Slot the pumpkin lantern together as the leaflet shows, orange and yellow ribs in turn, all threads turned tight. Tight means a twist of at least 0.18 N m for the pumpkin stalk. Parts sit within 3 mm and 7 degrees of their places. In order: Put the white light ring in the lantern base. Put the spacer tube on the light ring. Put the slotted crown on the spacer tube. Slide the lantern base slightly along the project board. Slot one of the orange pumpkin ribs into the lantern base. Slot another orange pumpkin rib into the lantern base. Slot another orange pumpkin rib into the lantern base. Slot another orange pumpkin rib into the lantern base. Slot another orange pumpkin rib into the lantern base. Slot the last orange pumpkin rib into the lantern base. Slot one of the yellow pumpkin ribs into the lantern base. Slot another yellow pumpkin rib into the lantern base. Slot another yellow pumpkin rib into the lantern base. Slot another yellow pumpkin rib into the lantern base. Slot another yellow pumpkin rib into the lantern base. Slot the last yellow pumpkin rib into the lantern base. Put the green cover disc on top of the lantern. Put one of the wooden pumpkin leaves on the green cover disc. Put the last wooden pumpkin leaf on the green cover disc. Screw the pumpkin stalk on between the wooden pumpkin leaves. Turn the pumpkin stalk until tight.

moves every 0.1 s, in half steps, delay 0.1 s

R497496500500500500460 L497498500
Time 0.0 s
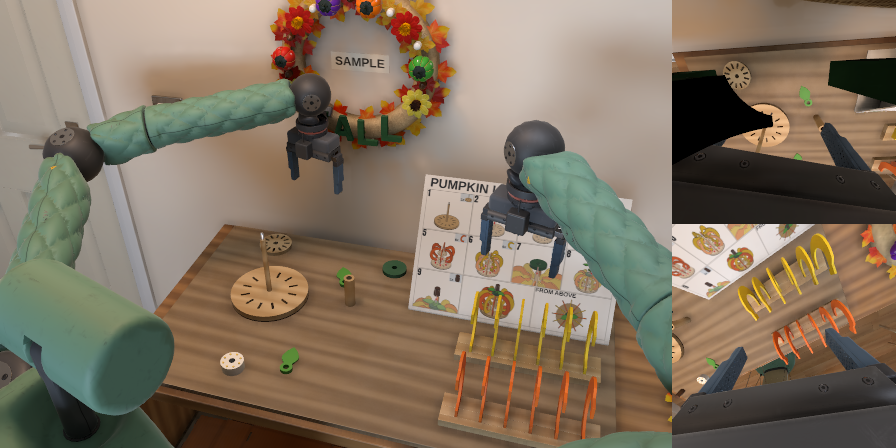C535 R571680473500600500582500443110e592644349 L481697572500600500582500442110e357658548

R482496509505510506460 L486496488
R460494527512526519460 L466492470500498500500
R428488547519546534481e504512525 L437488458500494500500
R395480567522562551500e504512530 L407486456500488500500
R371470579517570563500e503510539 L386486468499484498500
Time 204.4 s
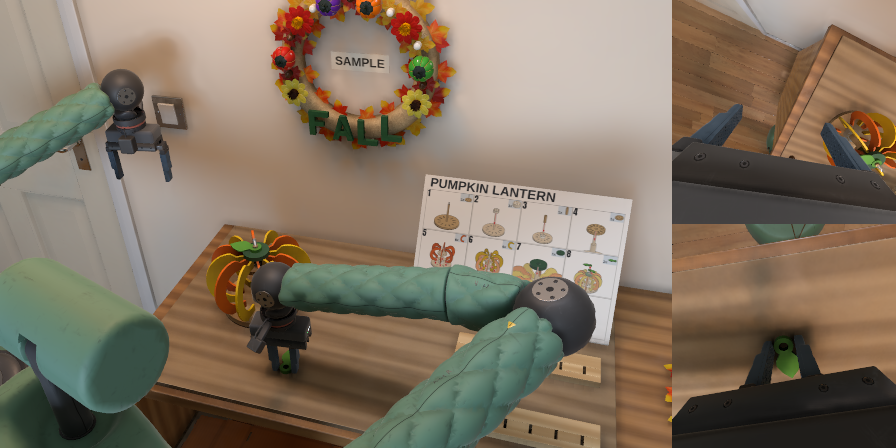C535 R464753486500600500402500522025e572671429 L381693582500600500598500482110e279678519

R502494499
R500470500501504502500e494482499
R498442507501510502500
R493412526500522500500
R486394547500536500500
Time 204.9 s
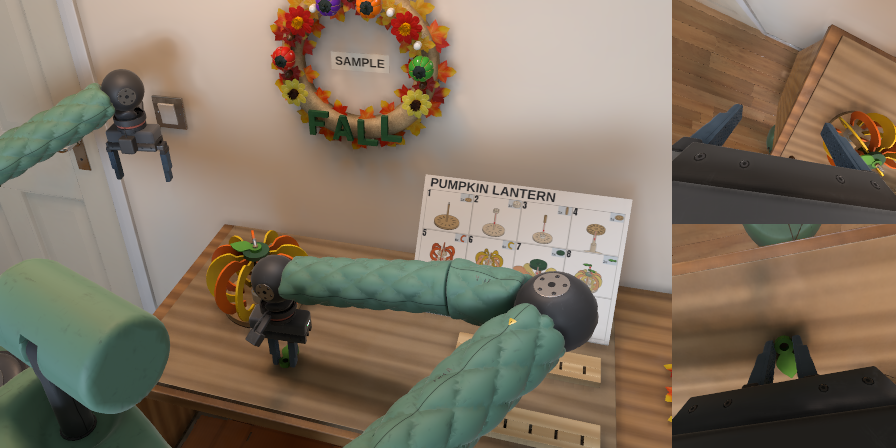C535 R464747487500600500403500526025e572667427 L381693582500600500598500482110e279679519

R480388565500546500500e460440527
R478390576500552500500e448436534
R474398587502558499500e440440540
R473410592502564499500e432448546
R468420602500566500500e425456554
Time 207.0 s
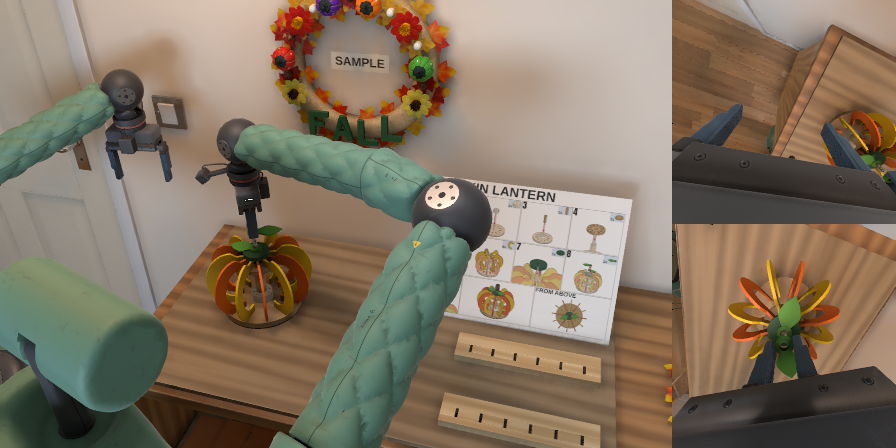C535 R447705539500600500480500598025e537640450 L381693582500600500598500482110e279678519

R499524496501492494500
R502522496
R502514496
hold
hold
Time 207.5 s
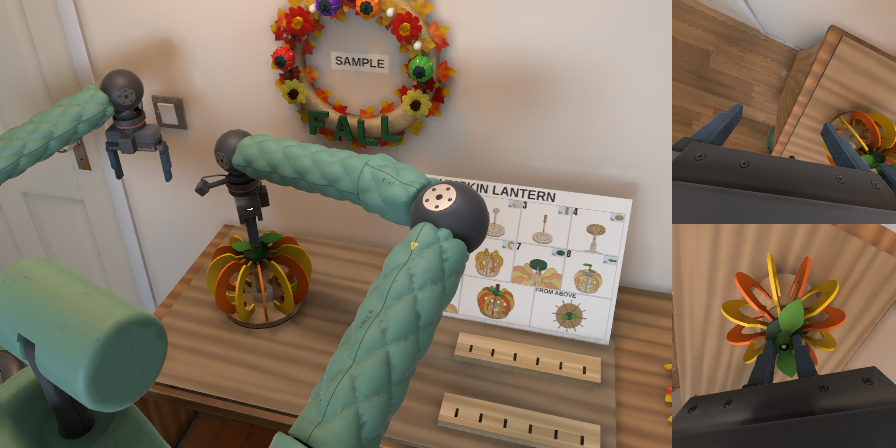C535 R447710539504600501476500597025e537642451 L381693582500600500598500482110e279678519

hold
hold
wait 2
R500502497e487504510
R499506498e486504511
R499510498e490514513
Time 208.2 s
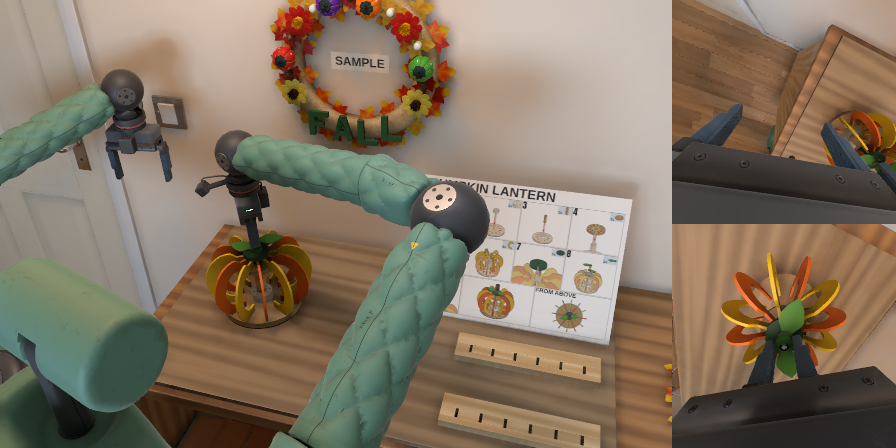C535 R447711539504600501476500597025e536641451 L381693582500600500598500482110e279678519

R500512497e494520515
R502508496e494518512
Re493516513
hold
hold
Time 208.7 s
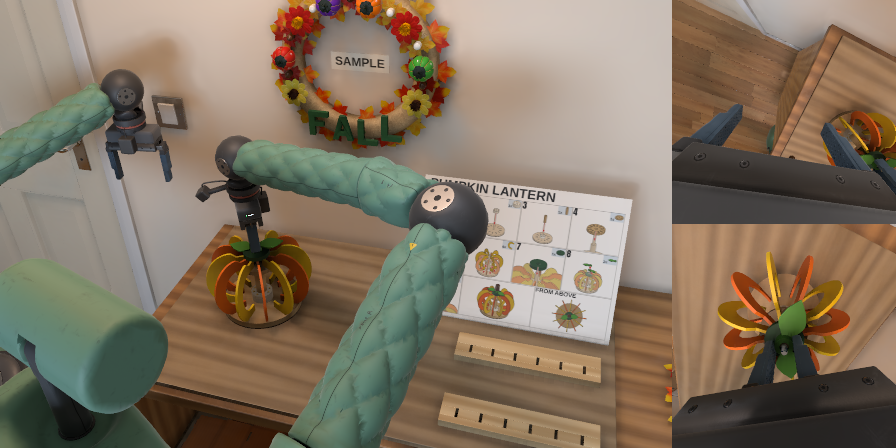C535 R447713539504600501476500597025e536642451 L381693582500600500598500482110e279679519

hold
hold
R500498497502500499511
hold
R500498497500500500500
hold
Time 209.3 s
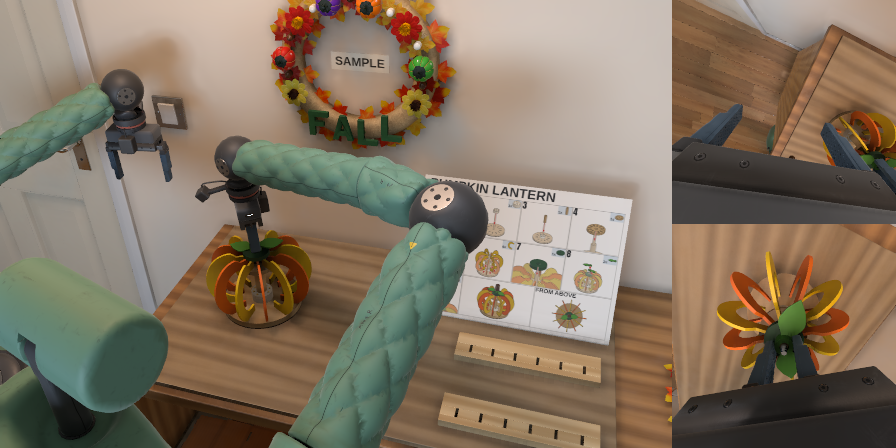C535 R447713539504600501476500597025e536642451 L381693582500600500598500482110e279678519

hold
hold
R499482496
R496460495500496500500
R480448485500486500500
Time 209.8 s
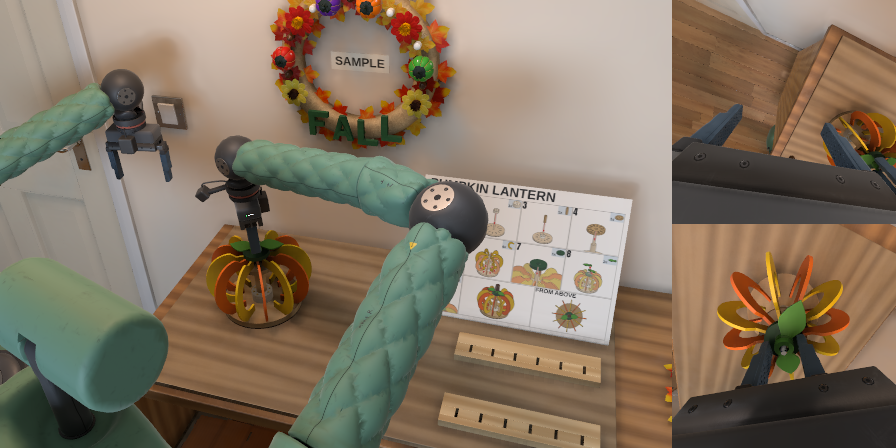C535 R447713539504600501476500597036e536642451 L381693582500600500598500482110e279678519

R456448466501474502500e481490508
R433464448500464503510e476494511
R416486436498456501500e471504521
R407520431498454501500e466520532
R408548432500456503500e467534539
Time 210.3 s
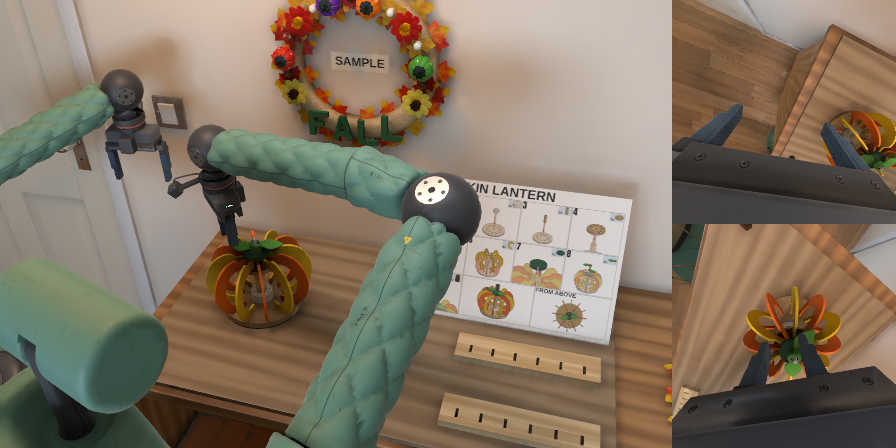C535 R434703530503600501451500587046e532638452 L381693582500600500598500483110e279679519

R415566434498456501500e468544540
R422572437498456501500e463550544
R423576438498454501500e462556545
R424574440497452502500e459558545
R431570445497454502500e458554541
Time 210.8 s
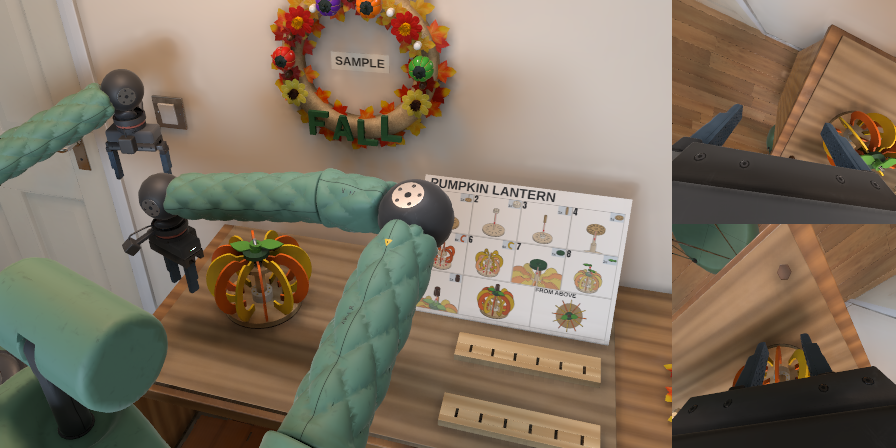C535 R411721513502600501420500560046e524647461 L381693582500600500598500482110e279678519

R443560453500464503500
R455548462501476502500
R466536470500484500500
R478522479498490501500
hold
